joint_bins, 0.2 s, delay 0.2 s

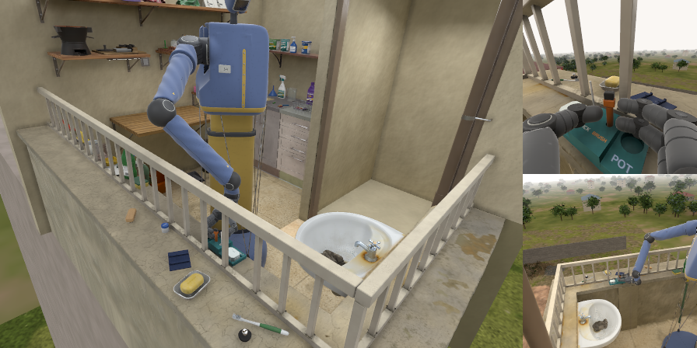R joints 71 12 -131 84 -46 -94 -82, 859 -94 881, 94 -27 -20, -30 -95 -9, 19, tips 0 -22 159, 15 20 161, -15 20 160. Torso joints 934. Base. Camera 1935 -67 1693, -89 12 -43, 11 99 5

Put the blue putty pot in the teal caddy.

124 131 135 134 126 121 125 33 128 128 128 128 128 128 128 128 128 128 128 128 128
